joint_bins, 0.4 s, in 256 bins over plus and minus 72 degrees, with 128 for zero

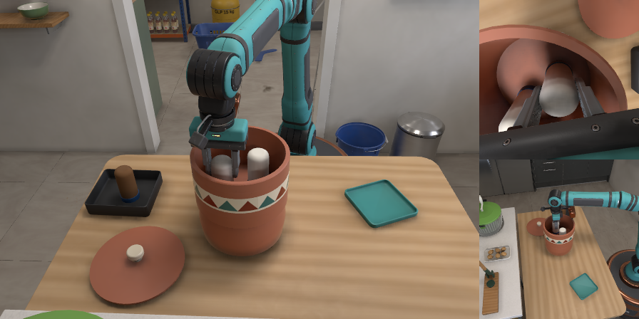R joints 28 11 83 0 86 167, 683 -334 200, 0 0 -100, -27 -96 0, 47. Camera 1308 -346 705, -79 7 -61, 11 99 -3

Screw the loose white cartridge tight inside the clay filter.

128 128 128 128 128 117 133
